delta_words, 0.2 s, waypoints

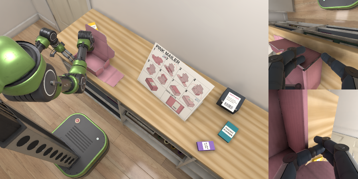R -376 1044 910, -54 64 55, -58 -75 30, 0, tips 0 14 133, 12 10 148, -12 10 148. L -444 1069 806, 56 78 -29, -57 61 55, 33, tips 0 26 145, 12 -25 147, -12 -25 147. Base. Camera 1117, 0 88 47, 100 0 0

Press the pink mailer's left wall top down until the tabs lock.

R right 1 down 20 near 5 tipnear 1 tipleft 1t500481511i500495499m500495498 L left 4 up 14 away 1 tipaway 0 close 11t500496500i500506500m500505500 B500500500
